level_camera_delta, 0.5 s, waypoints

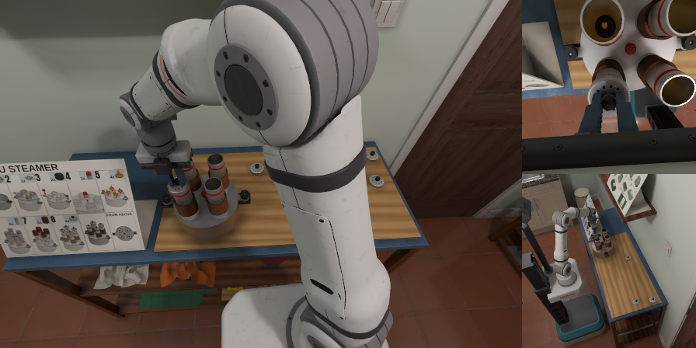R -217 496 393, 0 100 0, 100 0 5, 16. Base. Camera 753, 0 77 64, 100 0 0

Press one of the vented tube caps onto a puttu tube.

R500512500500500500484 B500500500
